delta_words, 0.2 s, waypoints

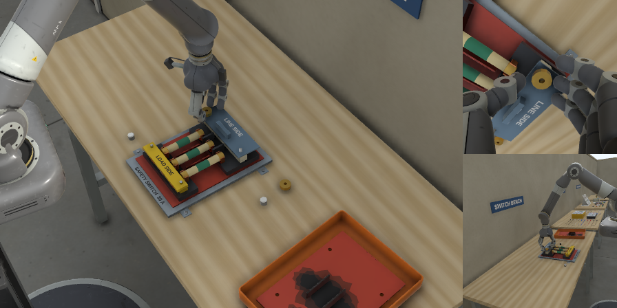R -120 1337 1333, 0 100 0, 37 0 93, 37, tips 0 -32 176, 30 29 178, 0 29 178, -30 29 178. Base. Camera 2293, -3 75 66, 100 4 0

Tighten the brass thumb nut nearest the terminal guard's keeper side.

R up 1 ccw 28 open 1t500501500i500500499m500501500r500500499 B500500500
